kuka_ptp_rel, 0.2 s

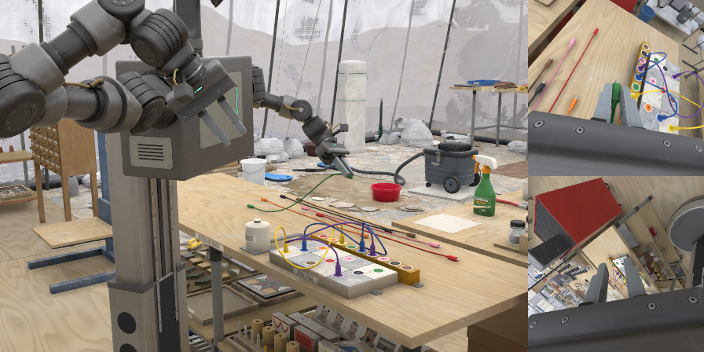R joints 143 85 -94 138 -79 35 33, 357 -361 501, 37 47 -80, -70 -42 -57, 24. L joints 98 127 -116 109 -36 27 -119, 264 591 232, 69 -38 -62, -35 -92 17, 13. Torso joints 913. Base. Camera 882 -1325 659, -42 88 -21, 90 43 -2

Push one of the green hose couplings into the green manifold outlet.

R: PTP_REL {A1 0.07, A2 0.01, A3 0.06, A4 0.17, A5 0.03, A6 0.04, A7 0.18}
L: PTP_REL {A1 -1.22, A2 -3.83, A3 1.53, A4 2.24, A5 -4.16, A6 -3.70, A7 12.25}
L: GRIP(0.2)
